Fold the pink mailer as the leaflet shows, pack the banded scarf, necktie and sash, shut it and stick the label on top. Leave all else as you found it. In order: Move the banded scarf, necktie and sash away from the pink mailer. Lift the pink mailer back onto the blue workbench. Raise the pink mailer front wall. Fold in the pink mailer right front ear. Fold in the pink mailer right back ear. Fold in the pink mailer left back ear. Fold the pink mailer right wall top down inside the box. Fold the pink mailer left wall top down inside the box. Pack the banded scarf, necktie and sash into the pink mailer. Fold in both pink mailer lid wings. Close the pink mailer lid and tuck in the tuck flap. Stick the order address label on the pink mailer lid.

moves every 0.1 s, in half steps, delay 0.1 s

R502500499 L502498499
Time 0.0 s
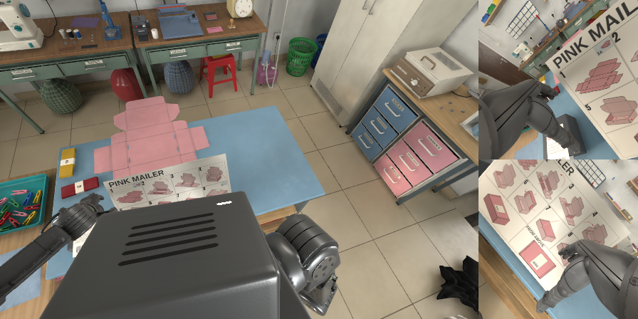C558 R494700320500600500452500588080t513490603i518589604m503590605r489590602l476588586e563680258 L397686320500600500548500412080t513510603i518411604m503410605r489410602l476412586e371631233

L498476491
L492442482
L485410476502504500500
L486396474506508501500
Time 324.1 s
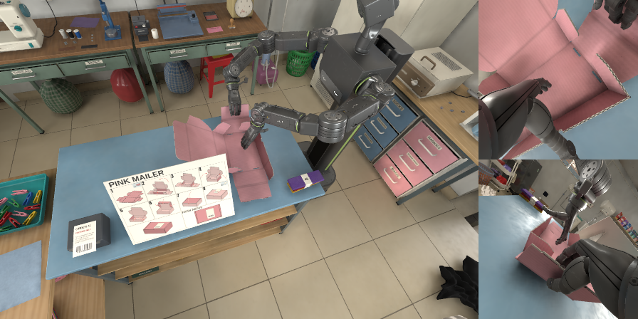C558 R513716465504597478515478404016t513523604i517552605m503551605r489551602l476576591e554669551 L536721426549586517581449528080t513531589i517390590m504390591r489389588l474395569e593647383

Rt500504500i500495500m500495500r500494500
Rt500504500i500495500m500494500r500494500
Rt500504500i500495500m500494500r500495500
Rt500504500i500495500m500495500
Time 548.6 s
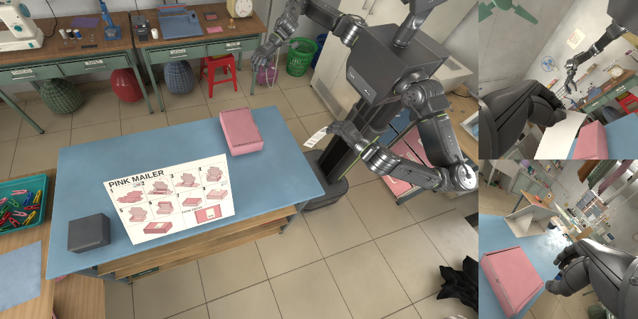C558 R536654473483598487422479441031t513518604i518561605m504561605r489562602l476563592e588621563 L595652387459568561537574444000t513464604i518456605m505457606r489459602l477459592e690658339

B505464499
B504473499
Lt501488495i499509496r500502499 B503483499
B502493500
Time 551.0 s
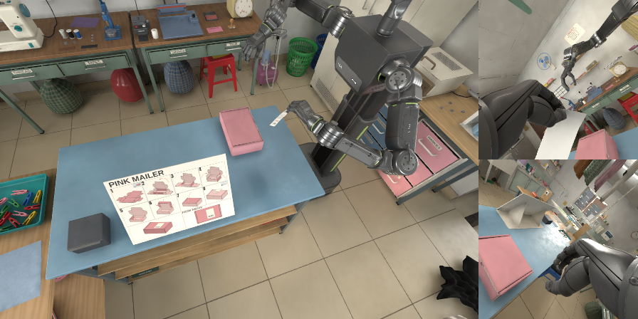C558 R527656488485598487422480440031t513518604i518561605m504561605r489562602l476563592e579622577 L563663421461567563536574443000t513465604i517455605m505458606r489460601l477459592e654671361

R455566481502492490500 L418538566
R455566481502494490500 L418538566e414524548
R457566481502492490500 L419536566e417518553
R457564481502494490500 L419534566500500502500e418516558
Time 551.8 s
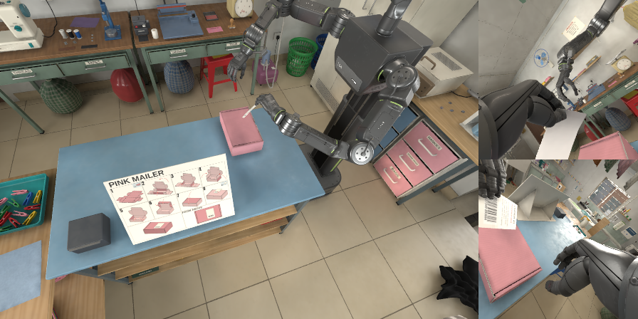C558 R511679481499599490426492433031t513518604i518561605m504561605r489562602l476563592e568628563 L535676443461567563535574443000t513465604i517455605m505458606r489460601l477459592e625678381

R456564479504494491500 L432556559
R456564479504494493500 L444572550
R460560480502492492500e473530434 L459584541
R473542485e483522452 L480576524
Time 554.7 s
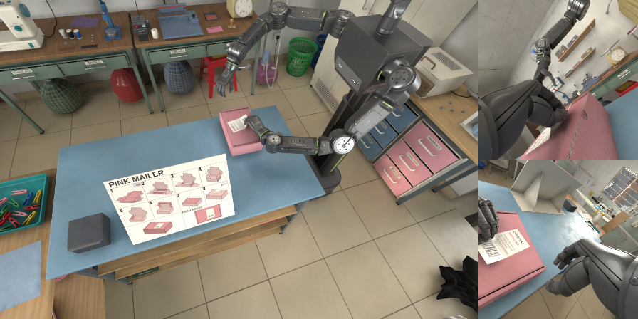C558 R500694477507599492430500429031t513518604i518561605m504561605r489562602l476563592e563635550 L529714447461567563535574443000t512465604i517455605m503458605r489460601l477459592e625688398

L502498500500508502500
L500498498500516502500
L500498498500520500500
L500498498500522500500
L500498498500522500500
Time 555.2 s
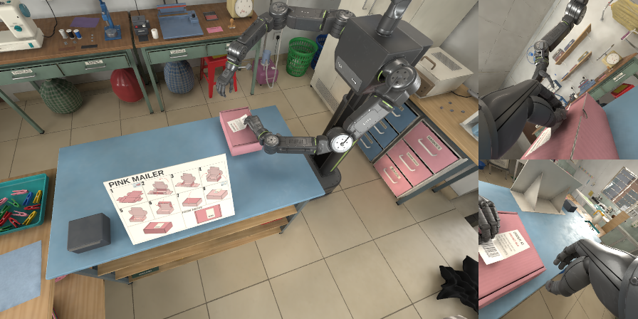C558 R500694477507599492430500429031t513518604i518561605m504561605r489562602l476563592e563635550 L529714447465567566531574441000t513464604i517455605m503458605r489460601l477459592e621686399

L500496500500520500500t499488495i500510496m501503499
L502496500500514500500
hold
hold
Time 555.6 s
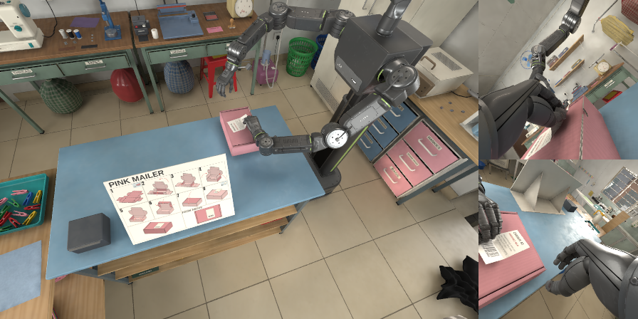C558 R500694477507599492430500429031t513518604i518561605m504561605r489562602l476563592e563635550 L529714447474567570523575438000t513464604i517455605m503458605r489460601l477459592e614681402

R504498499
hold
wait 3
L504496499
hold
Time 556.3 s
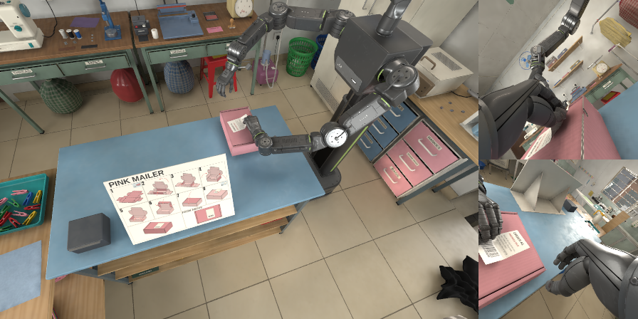C558 R500694477507599492430500429031t513518604i518561605m504561605r489562602l476563592e563635550 L529714447474567570523574437000t513464604i517455605m503458605r489460601l477459592e614681402

hold
hold
R518516486t500505500i500494500m500495500r500494500l500495500
R532532471
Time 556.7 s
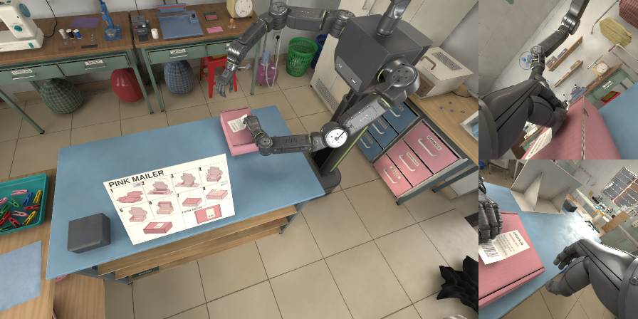C558 R500694477507599492430500429031t513518604i518561605m504561605r489562602l476563592e563635550 L529713447474567570523574437000t513464604i517455605m503458605r489460601l477459592e615681402

R546546458t500505500i500494500m500495500r500494500l500495500
R548548456t500504500i500494500m500495500r500494500l500495500
R548552456t500504500i500494500m500495500r500494500l500495500
R543554459500502500500t500504500i500494500m500495500r500494500l501495500
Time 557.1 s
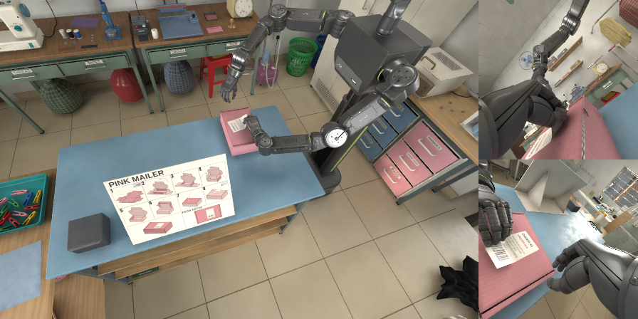C558 R506701471507599493430500429018t513523604i518554606m504555605r489554602l476557592e562637549 L529713447474567570523574437000t513464604i517455605m503458605r489460601l477459592e615681402

R535562468t500504500i500494500m500495500r500494500l501495500
R527564476t500505500i500494500m500495500r500494500l500495500
R518546486t500505500i500493500m500494500r500494500l500495500
R510524494t500505500m500494500l500495500
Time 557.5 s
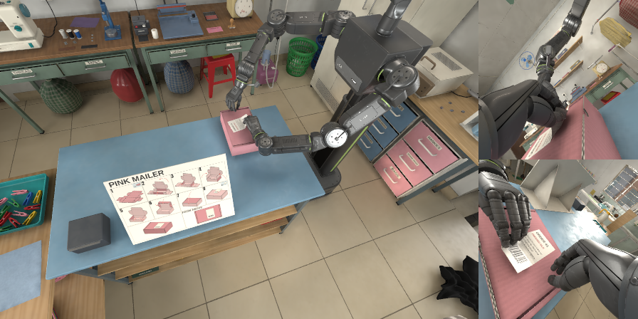C558 R512712465507599493429500429007t513528605i518547606m504548606r489547603l477551592e562642545 L529713447474567570523574437000t513464604i517455605m503458605r489460601l477459592e614681402

Rt500505500m500495500l500495500
Rt500505500
Rt500503499i500499500m500499499
Rt500505498i500498499m500498499
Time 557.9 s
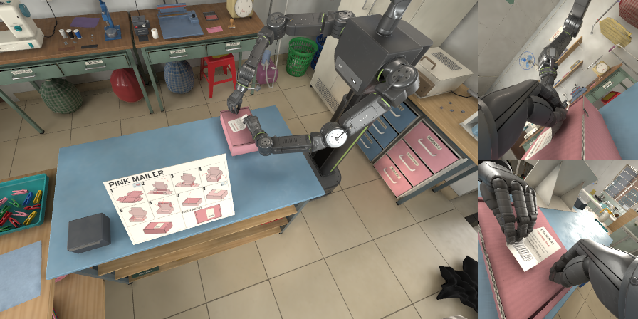C558 R512715464507599493429500429000t513532605i518541605m504542606r489543603l477545592e562644544 L529713447474567570523574437000t513464604i517455605m503458605r489460601l477459592e615681402

R502500499m500499499
R502504499t500505499
R504506499
R504508499m500499500
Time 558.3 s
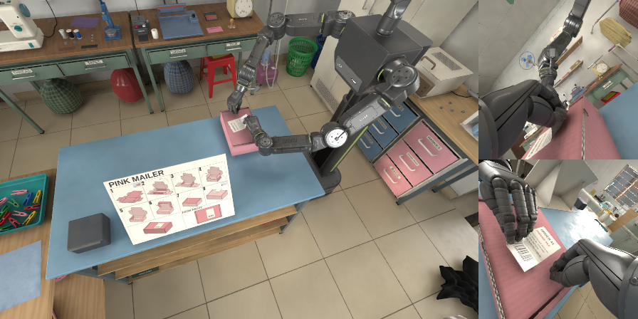C558 R512715464507599493429500429000t512534604i518542605m504541605r489543603l477544592e562644544 L529713447474567570523574437000t513464604i517455605m503458605r489460601l477459592e615681402

R504506499i499497499
R504506501t501504498
R504506501
hold
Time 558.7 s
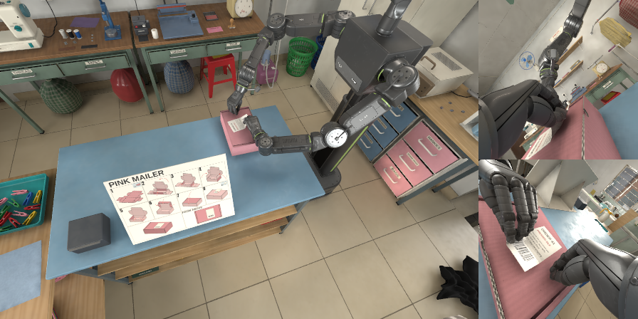C558 R512716464507599492429500429000t512534605i518543606m504540604r489542602l477544592e562644543 L529713447474567570523574437000t513464604i517455605m503458605r489460601l477459592e614681402

hold
hold
R504506501 L502494500
L500490498
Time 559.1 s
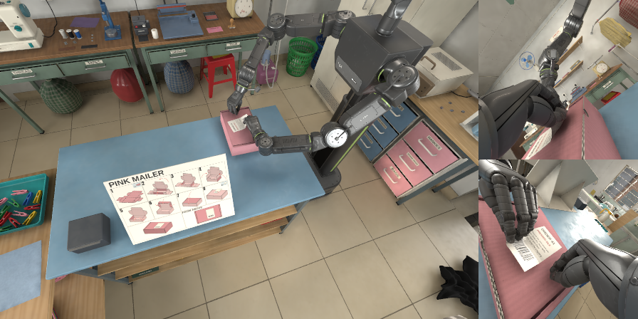C558 R512716464507599492429500429000t513534604i518542605m504540604r489542602l477544592e562644543 L529713447474567570523574437000t513464604i517455605m503458605r489460601l477459592e614681402

L500486498
L499484498
L499484498
L496484499
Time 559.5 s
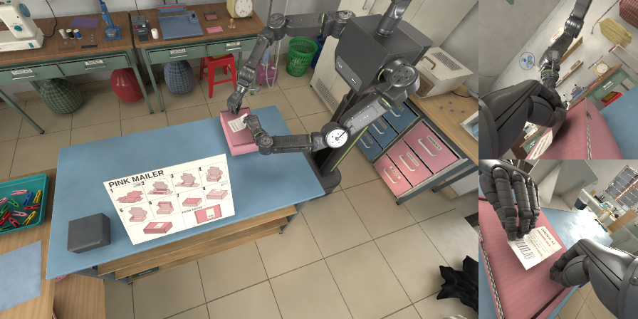C558 R512716464507599492429500429000t513534604i518542605m504540604r489542602l477544592e562644543 L529712447474567570523574437000t513464604i517454605m503458605r489460601l477459592e615681401

L496484499
L496484499
L496486499
L496486499
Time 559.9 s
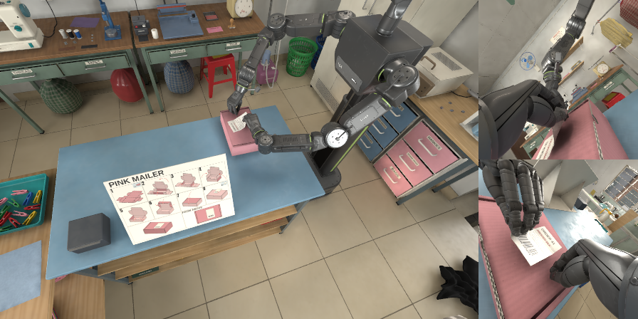C558 R512716464507599492429500429000t513534604i517542605m504540604r489542602l477544592e562644543 L528709446474567570523574437000t513464604i517454605m503458605r489460601l477459592e614680400

L496486499
L498484500
L498484500
L496484499
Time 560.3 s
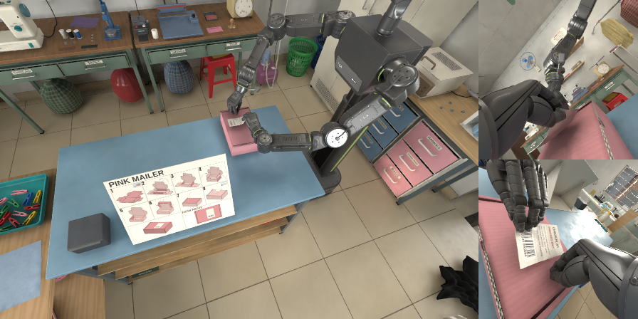C558 R512716464507599492429500429000t513534604i517542605m504540604r489542602l477544592e562644543 L527707446474567570523574437000t513464604i517455605m503458606r489460601l477459592e613680400

L496486499
L496486499
L498486500i500511495m500503499r501502499
L496484501
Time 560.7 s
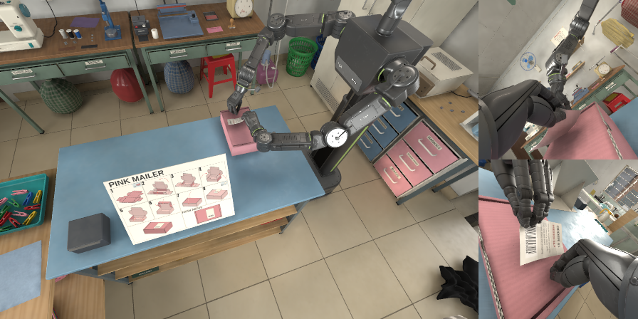C558 R512716464507599492429500429000t513534604i517542605m504540604r489542602l477544592e562644543 L526705446474567570523574437000t513464604i517455605m503458606r489460601l477459592e613679400

L496484501
L496486501i499509496
L498488500
hold
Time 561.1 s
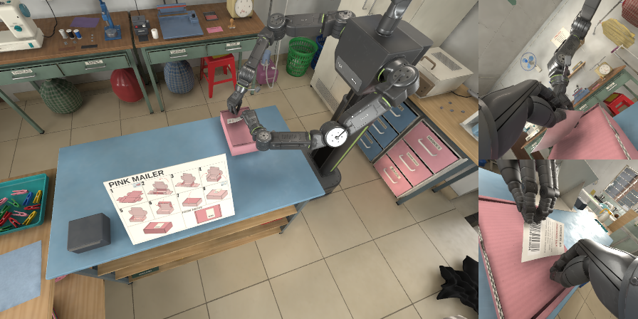C558 R512716464507599492429500429000t513534604i517542605m504540604r489542602l477544592e562644543 L525702446474567570523574437000t513465604i519456605m503458606r490459601l477459592e612678400

hold
hold
L502498500
hold
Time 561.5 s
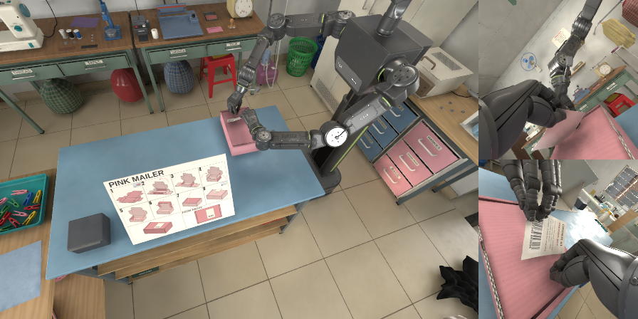C558 R512716464507599492429500429000t513534604i517542605m504540604r489542602l477544592e562644543 L525701446474567570523574437000t513465604i519456605m503458606r490459601l477459592e612678400

hold
L500498500
hold
hold
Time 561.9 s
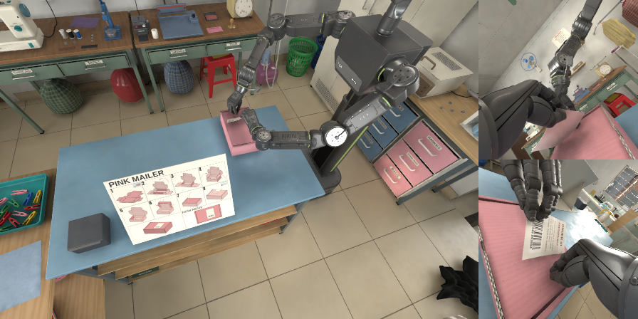C558 R512716464507599492429500429000t513534604i517542605m504540604r489542602l477544592e562644543 L525701446474567570523574437000t513465604i519456605m503458606r490459601l477459592e611677400

L502500500
hold
Li498508496r501503498
L506504501500502500500
